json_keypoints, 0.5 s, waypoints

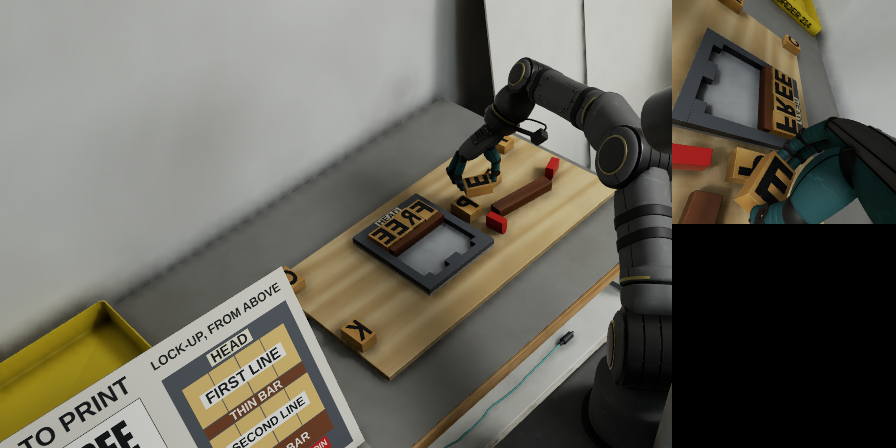R 541 -215 77, -3 -6 -100, 56 82 -6, 45, tips 12 10 104, 18 67 105, 3 68 105. Base. Camera -239 719 1082, 59 -45 -67, -67 -74 -9
{"arm": {"points": [544.6, -207.6, 197.2, 522.9, -241.5, 79.5, 559.6, -187.7, 75.4], "thumb": [12.4, 9.8, 104.3], "index": [18.0, 67.3, 105.2], "middle": [3.1, 67.9, 105.3]}, "base": [0.0, 0.0, 0.000]}

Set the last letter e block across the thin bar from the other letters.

{"arm": {"points": [522.8, -100.9, 194.9, 543.8, -133.8, 78.6, 516.9, -91.2, 72.8], "thumb": [13.7, 23.9, 102.6], "index": [17.8, 58.4, 104.2], "middle": [3.2, 63.3, 104.5]}}
